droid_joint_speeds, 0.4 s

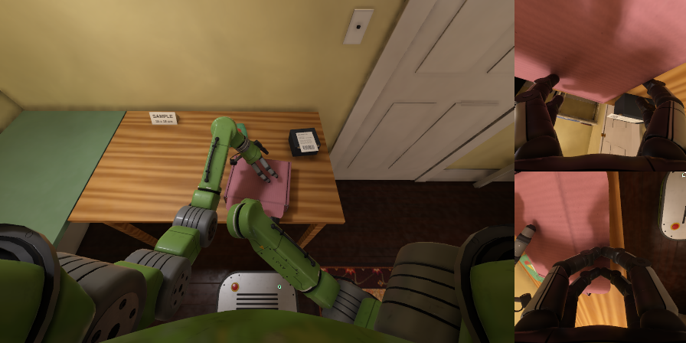R joints -53 -35 51 99 117 122 15, 359 23 76, 44 0 -90, -88 18 -43, 0, tips 18 -4 147, 18 8 147, -18 6 147, -18 -6 147. L joints -11 15 27 67 77 -122 -102, 554 -40 83, -1 -58 -81, 96 23 -17, 120, tips 19 68 147, 18 -68 146, -18 -68 147, -18 68 146. Torso joints 707. Base. Head 0 57. Camera 102 0 741, 54 0 -84, 0 -100 0

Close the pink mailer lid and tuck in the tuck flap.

[0.01, 0.01, -0.04, 0.00, 0.03, -0.04, 0.03, 1.00, 0.000, 0.000, 0.000, 0.000, 0.000, 0.000, 0.000, 0.000, 0.000, 0.000, 0.000, 0.000, 0.00, -0.02, 0.00, 0.03, -0.02, 0.02, -0.02, 0.05, 0.000, 0.000, 0.000, 0.000, 0.000, 0.000, 0.000, 0.000, 0.000, 0.000, 0.000, 0.000, 0.000, 0.000, 0.000, 0.000, 0.00, 0.00]
